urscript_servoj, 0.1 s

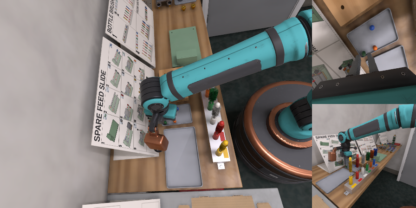R joints 11 9 101 0 69 -71, 719 -133 42, 0 0 -100, -87 50 0, 21. Camera 709 144 731, 3 -46 -89, -94 29 -18
servoj([0.2000, 0.1594, 1.7712, 0.0008, 1.2075, -1.2476])
rq_move(207)

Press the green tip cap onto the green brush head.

servoj([0.2002, 0.1663, 1.7935, 0.0010, 1.1774, -1.2480])
